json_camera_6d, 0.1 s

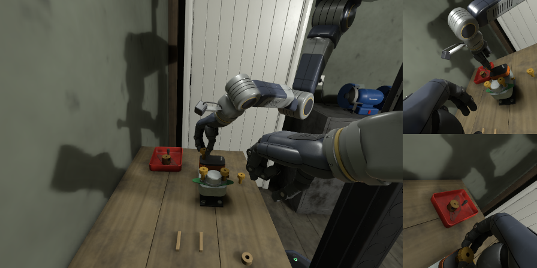R 10 50 637, -7 92 39, -55 -36 75, 17, tips 15 30 124, 24 63 125, 6 62 124, -10 43 56, -22 41 51. L 114 85 338, -22 76 61, 48 63 -61, 32, tips 15 -23 124, 24 -70 126, 7 -70 125, -10 -40 66, -21 -39 60. Base. Camera 430, 6 -92 -39
{"right": {"position": [0.010, 0.050, 0.637], "rotation": [-0.832, 0.159, -0.531, -0.550, -0.362, 0.753], "gripper": 0.017, "thumb": [0.015, 0.030, 0.124], "index": [0.024, 0.063, 0.125], "middle": [0.006, 0.062, 0.124], "ring": [-0.010, 0.043, 0.056], "little": [-0.022, 0.041, 0.051]}, "left": {"position": [0.114, 0.085, 0.338], "rotation": [0.846, -0.161, 0.509, 0.485, 0.629, -0.608], "gripper": 0.032, "thumb": [0.015, -0.023, 0.124], "index": [0.024, -0.070, 0.126], "middle": [0.007, -0.070, 0.125], "ring": [-0.010, -0.040, 0.066], "little": [-0.021, -0.039, 0.060]}, "base": [0.000, 0.000, 0.000]}

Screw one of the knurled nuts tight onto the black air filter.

{"right": {"position": [0.010, 0.050, 0.636], "rotation": [-0.951, 0.066, -0.301, -0.302, -0.394, 0.868], "gripper": 0.003, "thumb": [0.016, 0.034, 0.123], "index": [0.023, 0.061, 0.125], "middle": [0.006, 0.060, 0.124], "ring": [-0.010, 0.043, 0.056], "little": [-0.021, 0.041, 0.052]}, "left": {"position": [0.114, 0.085, 0.338], "rotation": [0.846, -0.161, 0.508, 0.485, 0.629, -0.608], "gripper": 0.032, "thumb": [0.016, -0.023, 0.124], "index": [0.024, -0.070, 0.125], "middle": [0.007, -0.071, 0.125], "ring": [-0.010, -0.041, 0.065], "little": [-0.021, -0.039, 0.059]}, "base": [0.000, 0.000, 0.000]}
